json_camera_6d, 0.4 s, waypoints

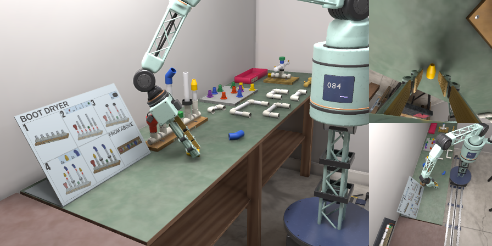R 37 102 1500, 56 79 26, 6 -35 94, 55. Base. Camera 650, -6 -94 -34
{"arm": {"position": [0.037, 0.102, 1.500], "rotation": [-0.824, 0.512, 0.241, 0.059, -0.346, 0.936], "gripper": 0.055}, "base": [0.000, 0.000, 0.000]}

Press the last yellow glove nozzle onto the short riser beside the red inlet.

{"arm": {"position": [0.041, 0.107, 1.502], "rotation": [-0.827, 0.506, 0.243, 0.061, -0.349, 0.935], "gripper": 0.000}, "base": [0.000, 0.000, 0.000]}
